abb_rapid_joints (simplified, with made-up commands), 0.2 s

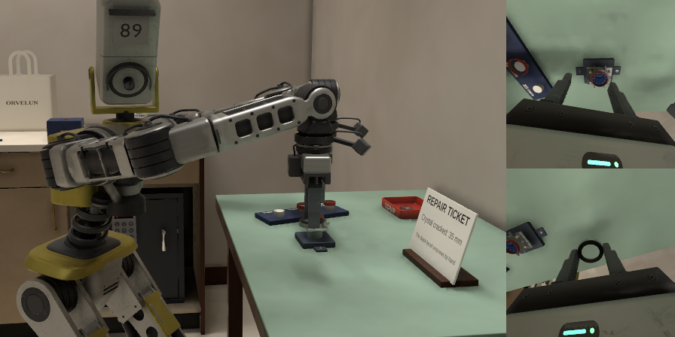R joints 103 25 -84 65 -84 105 -163, 542 -160 107, 0 0 -100, 42 -91 0, 45. L joints 108 14 -91 71 -75 99 -104, 495 41 104, 0 0 -100, 30 -96 0, 68. Torso joints 302. Base. Camera 873 -1227 419, -38 90 -20, 92 39 1
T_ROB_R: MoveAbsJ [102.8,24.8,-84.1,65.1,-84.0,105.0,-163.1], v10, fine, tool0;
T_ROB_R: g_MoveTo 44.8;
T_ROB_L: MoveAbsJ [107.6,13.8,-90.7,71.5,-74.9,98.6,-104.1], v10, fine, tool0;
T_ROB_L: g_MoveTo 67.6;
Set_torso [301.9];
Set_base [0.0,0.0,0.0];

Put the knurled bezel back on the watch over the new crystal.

T_ROB_R: MoveAbsJ [102.4,20.3,-83.4,67.2,-83.3,104.4,-162.3], v300, fine, tool0;
T_ROB_R: g_MoveTo 35.0;
T_ROB_L: MoveAbsJ [108.1,21.9,-90.2,76.7,-75.1,100.0,-106.7], v300, fine, tool0;
T_ROB_L: g_MoveTo 80.7;
Set_base [-0.1,0.0,0.0];
